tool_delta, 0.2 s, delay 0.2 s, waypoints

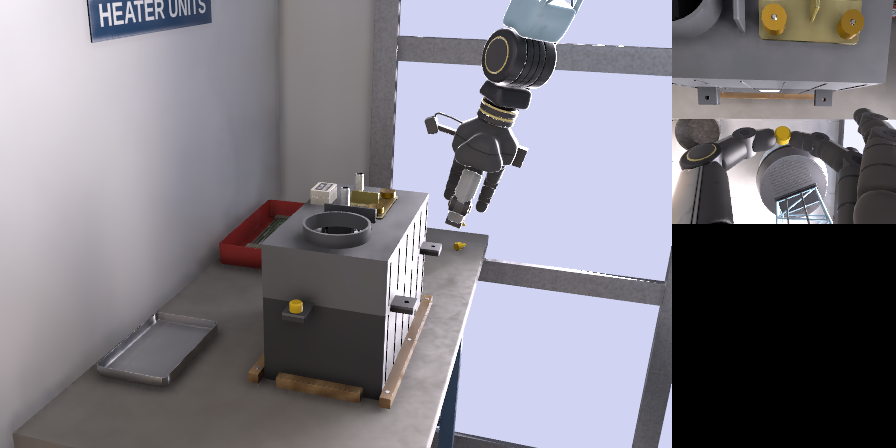R 209 402 1111, -24 96 13, 33 -5 94, 14, tips 0 -22 158, 30 99 174, 0 16 160, -30 99 175. Base. Camera 651, 1 35 94, 100 -2 0

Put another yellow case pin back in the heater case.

R498488500500506500486t500503499i500503499m500495498r500503498 B500500500
